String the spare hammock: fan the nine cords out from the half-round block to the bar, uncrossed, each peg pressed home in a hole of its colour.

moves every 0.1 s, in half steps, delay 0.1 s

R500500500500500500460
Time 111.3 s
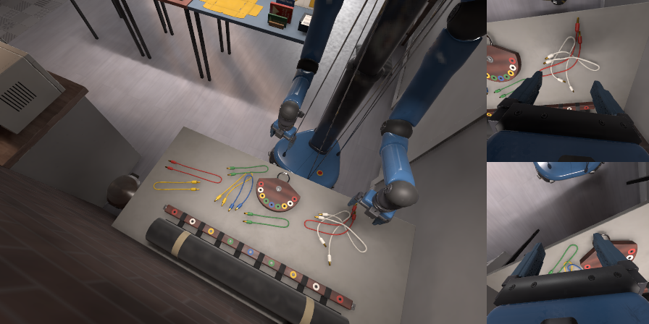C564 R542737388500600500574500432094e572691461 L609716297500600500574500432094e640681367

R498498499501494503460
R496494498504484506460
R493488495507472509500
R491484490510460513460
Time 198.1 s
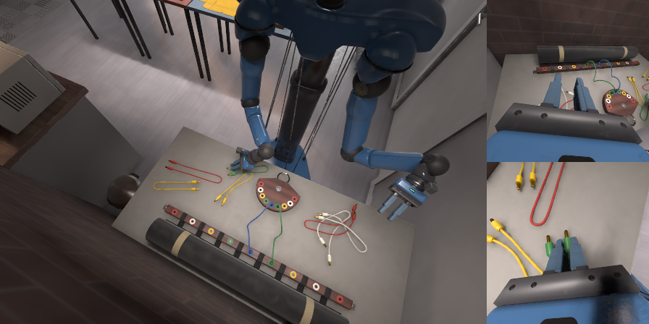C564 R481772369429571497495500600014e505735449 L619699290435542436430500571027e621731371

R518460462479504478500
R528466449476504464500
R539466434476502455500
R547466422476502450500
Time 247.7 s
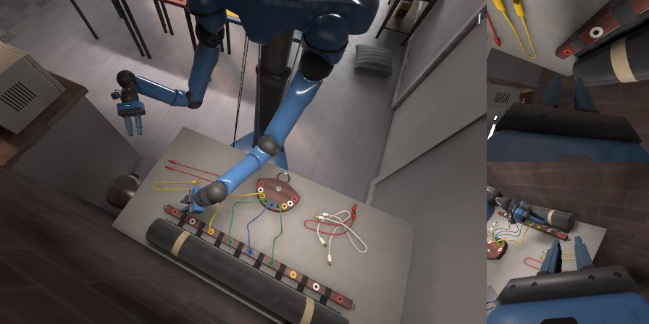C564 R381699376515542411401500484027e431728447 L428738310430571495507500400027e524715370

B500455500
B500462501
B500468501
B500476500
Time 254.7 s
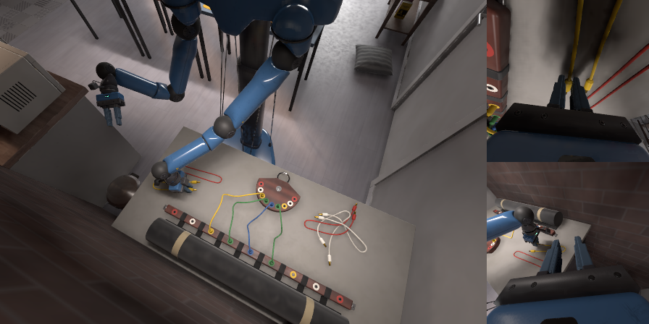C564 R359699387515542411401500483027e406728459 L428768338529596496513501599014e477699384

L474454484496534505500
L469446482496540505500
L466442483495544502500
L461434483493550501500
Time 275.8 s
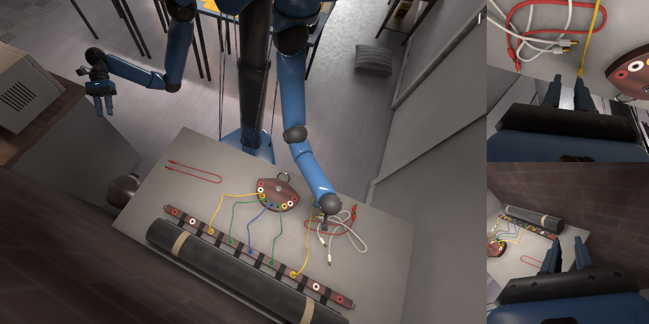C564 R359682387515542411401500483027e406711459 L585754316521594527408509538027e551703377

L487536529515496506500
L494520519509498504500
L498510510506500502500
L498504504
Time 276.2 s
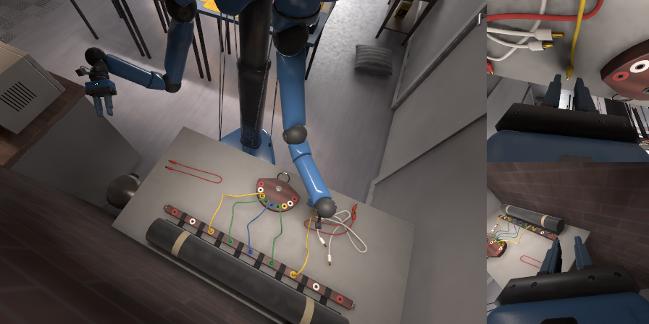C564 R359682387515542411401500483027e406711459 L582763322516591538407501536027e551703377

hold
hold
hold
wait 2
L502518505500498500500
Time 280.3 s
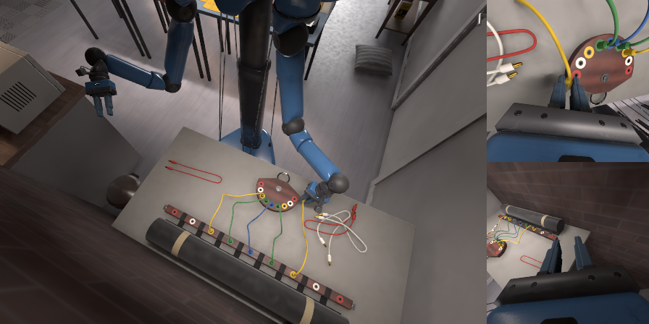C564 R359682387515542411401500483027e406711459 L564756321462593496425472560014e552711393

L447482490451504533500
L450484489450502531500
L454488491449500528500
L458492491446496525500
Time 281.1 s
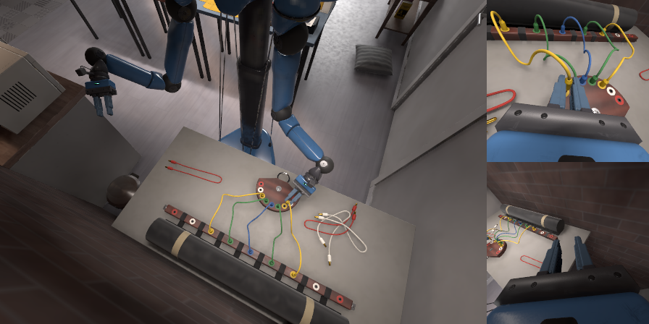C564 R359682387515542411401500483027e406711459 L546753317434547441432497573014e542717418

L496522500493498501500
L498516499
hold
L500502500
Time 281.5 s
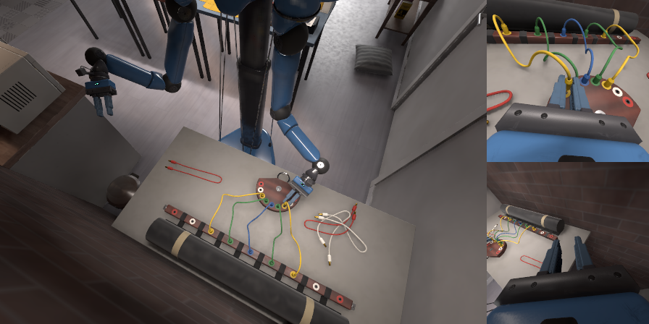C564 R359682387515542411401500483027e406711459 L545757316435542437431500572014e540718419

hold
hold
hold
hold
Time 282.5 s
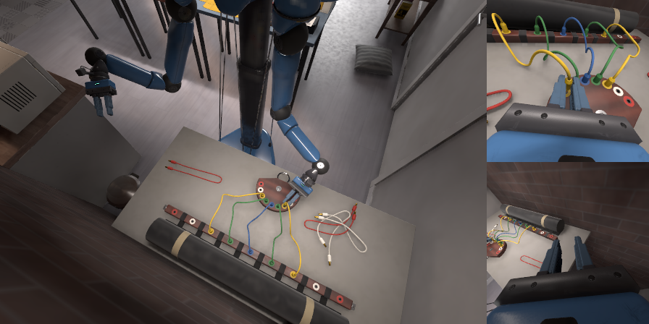C564 R359682387515542411401500483027e406711459 L545758316435542437431500572014e541718419

L500508500
L500508500
hold
L501502503
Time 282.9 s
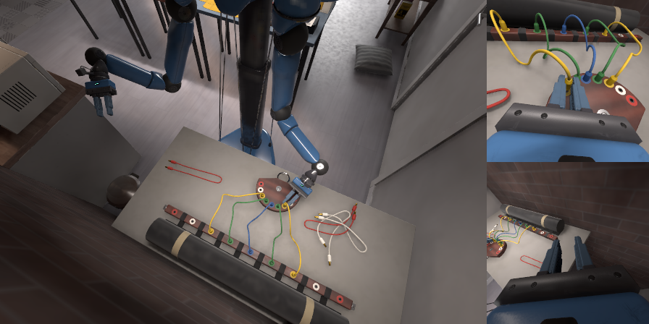C564 R359682387515542411401500483027e406711459 L545760316435542437431500572014e541717419

hold
hold
L502512501502490501500
L502524501502484501500
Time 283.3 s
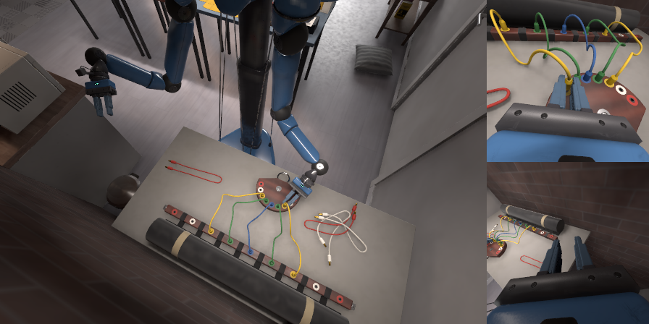C564 R359682387515542411401500483027e406711459 L545760316435542437430500572014e541718419

L499528502501506498500
L499530502504526495500
L500532500506506496500
L500530500506478496500
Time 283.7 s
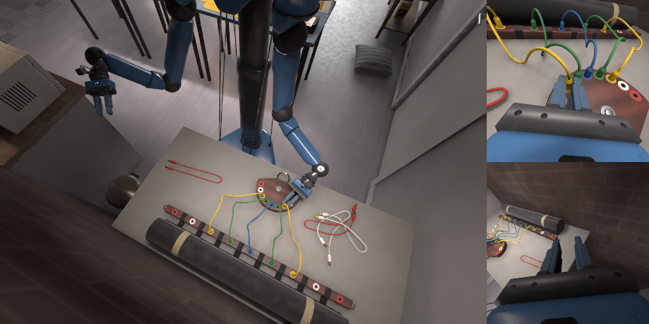C564 R359682388515542410401500483027e406710459 L545763316432542440434501575014e543717416

L499524502506490496500
L499522502504514495500
L500514500503512497500
L500504500503500499500
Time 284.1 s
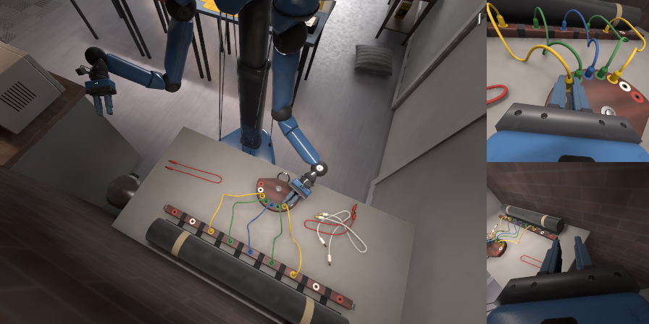C564 R358682388515542410401500483027e406711459 L545764316433541438432500573014e542717417

L500502500503496499500
hold
hold
hold
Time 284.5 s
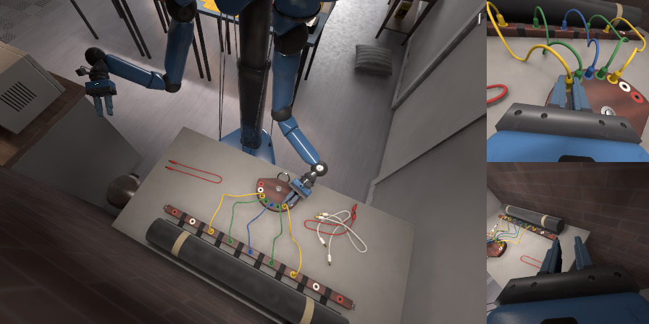C564 R359682387515542411401500483027e406711459 L545764316434542437431500572014e542718418

L500502500500500500510
L500502500500500500507
hold
hold
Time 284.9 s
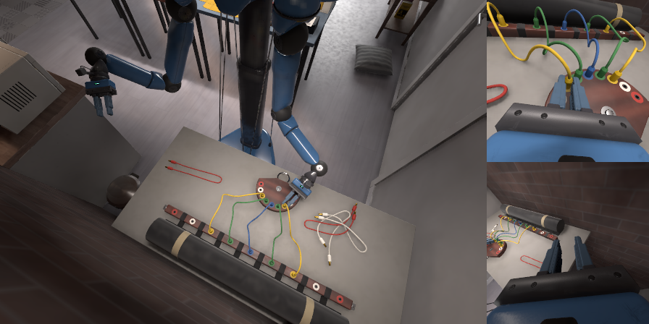C564 R359682387515542411401500483027e406711459 L545764316434541437431500572020e541717418

hold
hold
L498498499
L497478497
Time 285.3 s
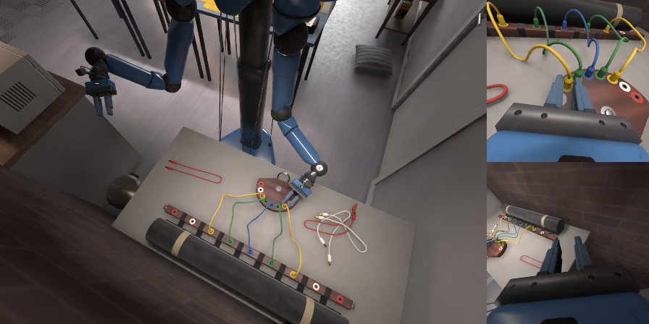C564 R359682387515542411401500483027e406711459 L545764316434542437431500572021e541717418

L494458493
L493462495
L496478498
L498490499
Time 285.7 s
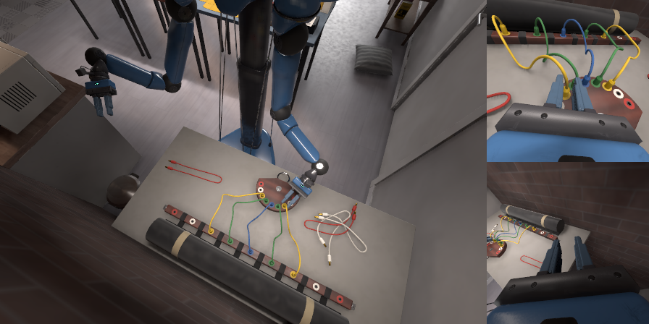C564 R359682387515542411401500483027e406711459 L544757315434542437431500572021e541718419

hold
hold
hold
hold
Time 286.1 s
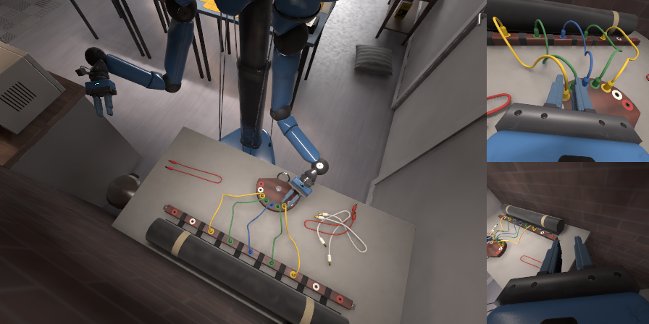C564 R359682387515542411401500483027e406711459 L543756315434542437431500572021e540718419

hold
hold
L500498500500500500479
hold
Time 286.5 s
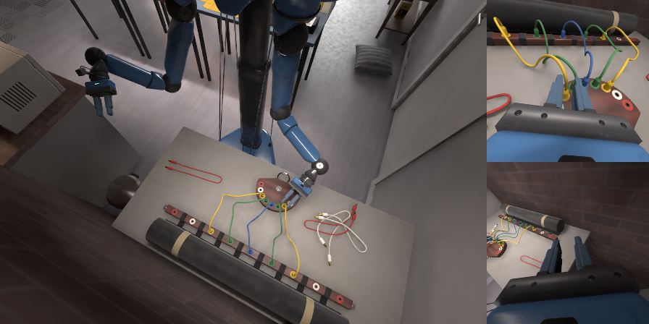C564 R359682387515542411401500483027e406711459 L543756315434542437431500572021e540718419

L500500500
hold
hold
hold
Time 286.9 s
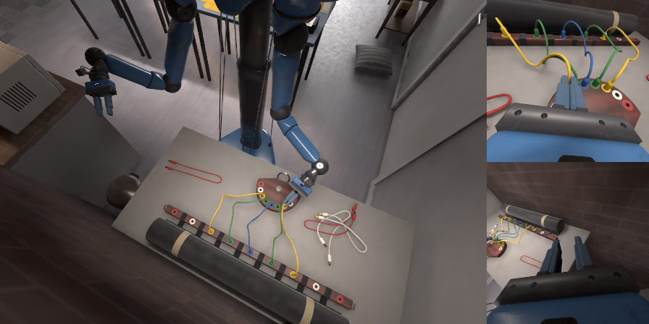C564 R359682387515542411401500483027e406711459 L543756315434542437431500572004e540718419

hold
hold
hold
hold
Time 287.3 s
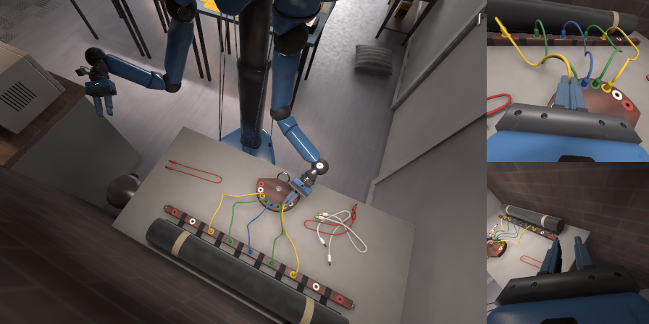C564 R359682387515542411401500483027e406711459 L543756315434542437431500572004e540718419

hold
L500508500
L500516500
L501522503
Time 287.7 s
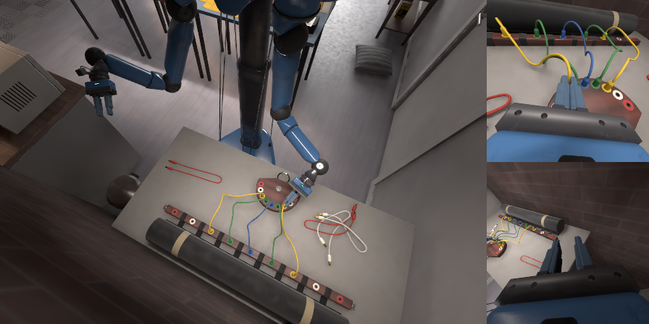C564 R359682387515542411401500483027e406711459 L543756315434541437431500572004e541718419

L500526500
L500530500
L500532500
L498534499
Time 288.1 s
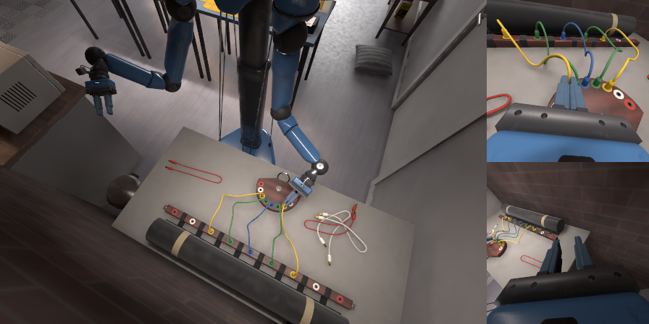C564 R359682388515542410401500483027e406710459 L544757315434538436431501572004e541717418

L497532501
L497522501
L498510499
L498508499
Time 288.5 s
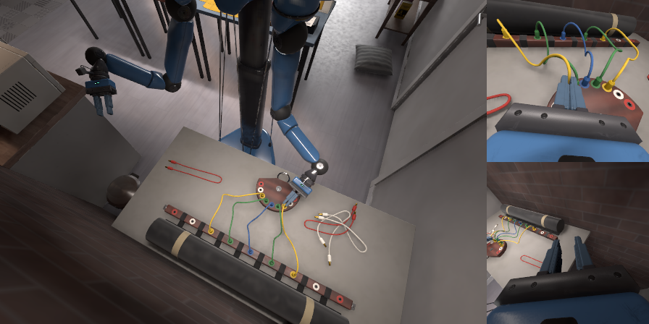C564 R359682388515542411401500483027e406711459 L544757315434539436431501572004e541717418

L499510502505500498500
L499510502
hold
hold
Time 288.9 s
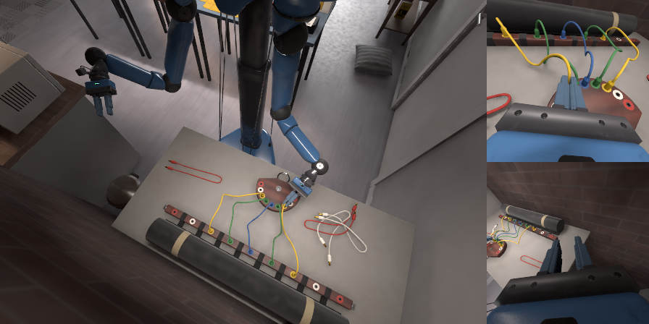C564 R359682387515542411401500483027e406711459 L543757315434541437431500572004e541718419

hold
L500510500503500499517
hold
hold
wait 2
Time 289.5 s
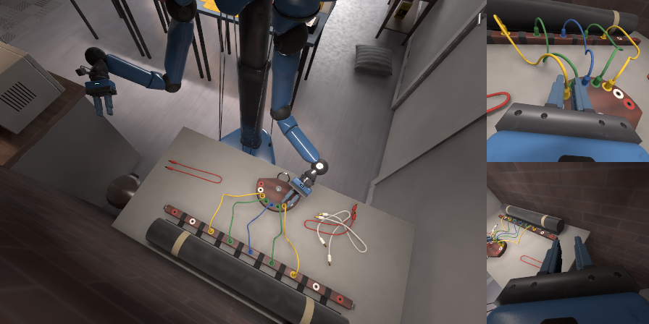C564 R359682387515542411401500483027e406711459 L543758315434541437431500572021e541718419

L500500500
hold
hold
hold
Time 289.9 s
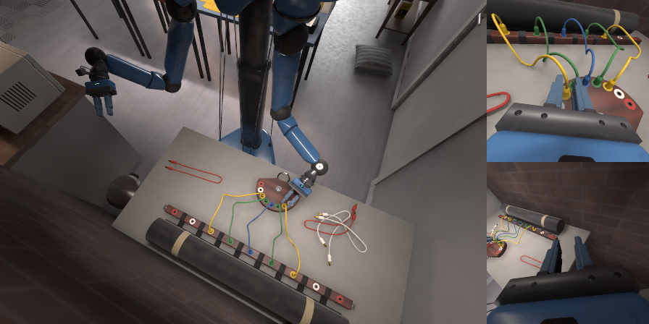C564 R359682387515542411401500483027e406711459 L543758315434542437431500572021e541718419

hold
L500500500500500500505
hold
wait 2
L503498503
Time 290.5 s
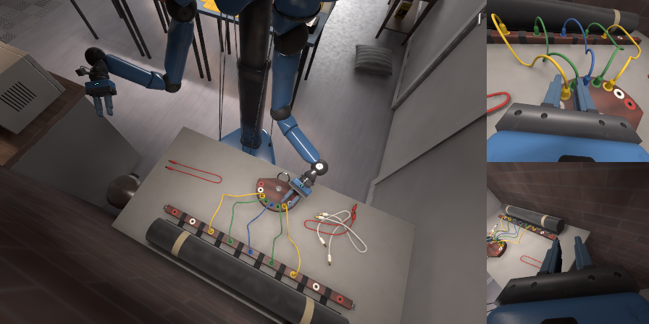C564 R359682387515542411401500483027e406711459 L543758315434542437431500572026e541718419

L517492516
L534482532
L554470552
L565464561499502497500
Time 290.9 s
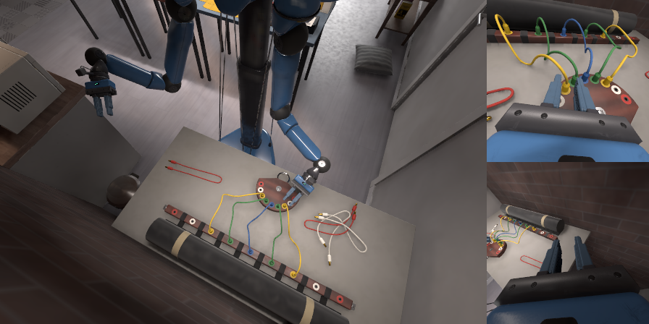C564 R359682387515542411401500483027e406711459 L547756319435542437431500572026e540718420

L555472545488514482500
L537484520477526466500
L525490502472534460500
L520492493471536457500
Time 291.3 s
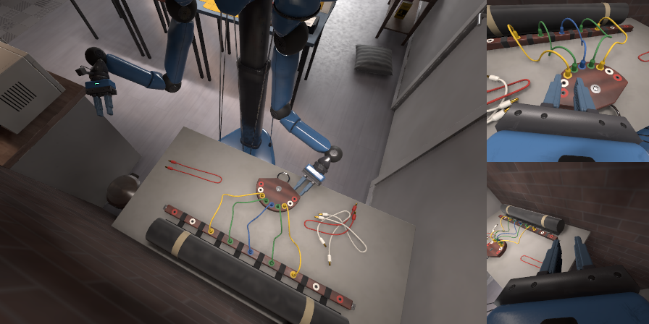C564 R359682387515542411401500483027e406711459 L559750328434545439439515578026e541718420

L519492491471536457500
L520490489472538460500
L520490489471540461500
L519492486470540463500
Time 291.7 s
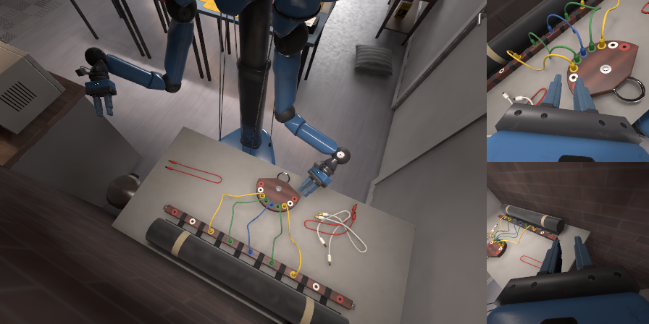C564 R359682387515542411401500483027e406711459 L563748326434553447472548583026e546717415

L520492485470540463500
L521492483470542463500
L519490482472542464500
L519490482471544466500
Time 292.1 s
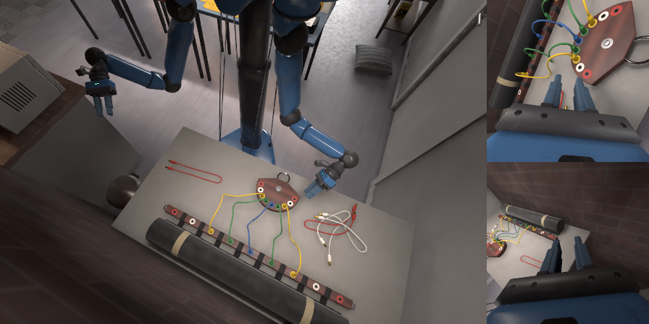C564 R359682387515542411401500483027e406711459 L568746323435561454514569571026e552715409

L521490481470544468500
L521490481470546468500
L519490480472546468500
L519490480474546469500
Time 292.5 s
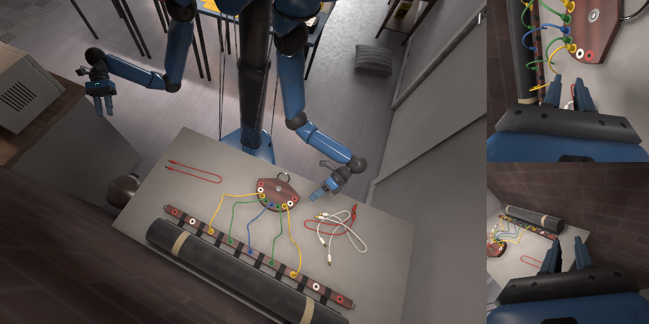C564 R359682387515542411401500483027e406711459 L572744319437568462553573543026e557712401

L520490478473548471500
L520490478472550473500
L522490479472550473500
L522490479474550474500
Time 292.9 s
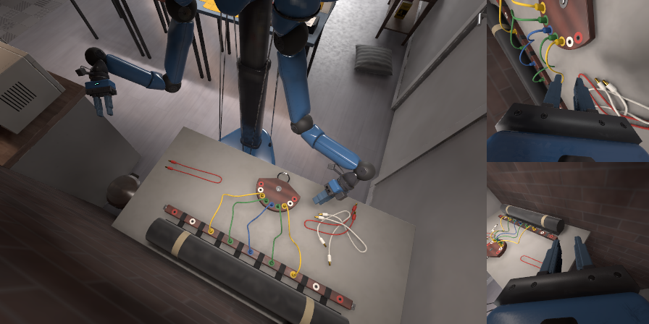C564 R359682387515542411401500483027e406711459 L576742314440574470577564504026e562709394

L520490478476552474500
L520490478475554476500
L519490480475554478500
L519490480476554479500
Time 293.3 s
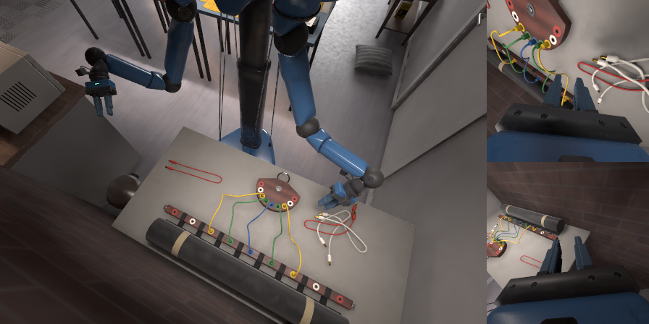C564 R359682387515542411401500483027e406711459 L581740309445580478580545461026e566704386

L519490480478554480500
L519490480478554480500
L519490482477556482500
L519490482479558482500
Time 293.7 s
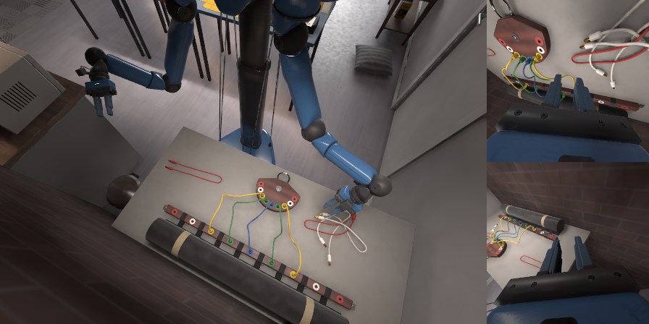C564 R359682387515542411401500483027e406711459 L585738305450585486562524425026e570698378

L519490482481558483500
L516492483482558486500
L515494485481558488500
L514494488483556488500
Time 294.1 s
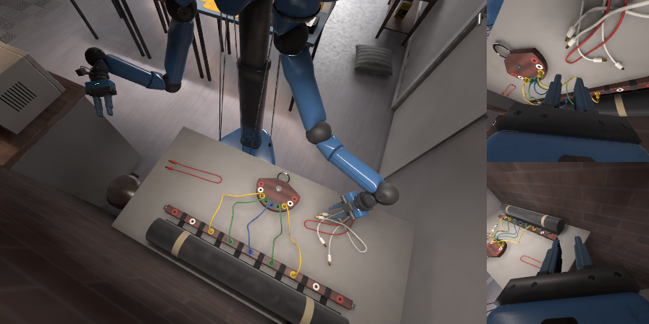C564 R359682387515542411401500483027e406711459 L589736301456589494524505403026e572692371

L510494491487548490500
L508494492490538493500
L504498495493520495500
L503498499
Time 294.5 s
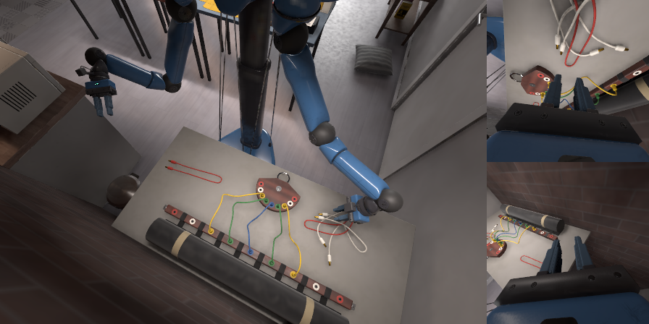C564 R359682387515542411401500483027e406711459 L592735299461592500487494401026e573687366

L502500501500500500500
hold
hold
hold
